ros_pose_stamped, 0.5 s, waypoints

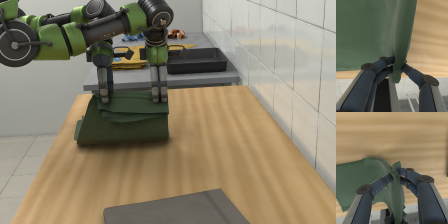R 494 -112 155, -2 -12 -99, -16 -98 12, 5, tips 0 -4 144, 12 18 147, -12 19 146. L 352 -81 157, -1 -13 -99, -16 -98 13, 4, tips 0 22 144, 12 0 145, -12 2 146. Base. Camera 278 -1285 500, 19 93 -31, 98 -21 -5
right_pose: {position: {x: 0.4944, y: -0.1121, z: 0.1550}, orientation: {x: 0.995, y: -0.078, z: -0.003, w: 0.061}}
right_gripper: {position: 0.0051}
right_thumb: {thumb_x: 0.0000, thumb_y: -0.0038, thumb_z: 0.1437}
right_index: {index_x: 0.0115, index_y: 0.0175, index_z: 0.1468}
right_middle: {middle_x: -0.0115, middle_y: 0.0194, middle_z: 0.1460}
left_pose: {position: {x: 0.3520, y: -0.0810, z: 0.1567}, orientation: {x: 0.995, y: -0.082, z: -0.002, w: 0.065}}
left_gripper: {position: 0.0038}
left_thumb: {thumb_x: 0.0000, thumb_y: 0.0220, thumb_z: 0.1437}
left_index: {index_x: 0.0115, index_y: 0.0004, index_z: 0.1453}
left_middle: {middle_x: -0.0115, middle_y: 0.0019, middle_z: 0.1456}
base: {forward: 0.0000, left: 0.0000, turn_left: 0.000}

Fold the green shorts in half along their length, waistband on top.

right_pose: {position: {x: 0.4963, y: -0.0941, z: 0.1670}, orientation: {x: 0.995, y: -0.078, z: -0.003, w: 0.063}}
right_gripper: {position: 0.0006}
right_thumb: {thumb_x: 0.0000, thumb_y: 0.0087, thumb_z: 0.1372}
right_index: {index_x: 0.0115, index_y: 0.0042, index_z: 0.1422}
right_middle: {middle_x: -0.0115, middle_y: 0.0087, middle_z: 0.1427}
left_pose: {position: {x: 0.3539, y: -0.0630, z: 0.1687}, orientation: {x: 0.994, y: -0.082, z: -0.004, w: 0.067}}
left_gripper: {position: 0.0000}
left_thumb: {thumb_x: 0.0000, thumb_y: 0.0095, thumb_z: 0.1397}
left_index: {index_x: 0.0115, index_y: 0.0097, index_z: 0.1410}
left_middle: {middle_x: -0.0115, middle_y: 0.0120, middle_z: 0.1405}
base: {forward: 0.0002, left: 0.0000, turn_left: 0.000}
